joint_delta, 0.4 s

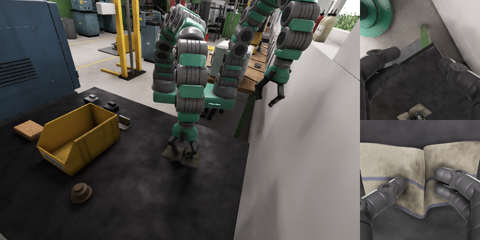R joints 4 13 -14 18 23 22 -69, 664 -85 18, 1 1 -100, 28 96 1, 34, tips 0 -26 145, 12 24 146, -12 25 147. L joints -1 2 7 24 -14 26 -149, 487 257 201, 0 0 -100, 88 47 0, 46, tips 0 32 146, 12 -31 147, -12 -31 147. Camera 1111 -136 512, -80 5 -59, -2 99 10

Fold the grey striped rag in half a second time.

R500501500500500499499486t500507500i500492500m500492500 L500500500500500500500501t500500500i500500500m500500500
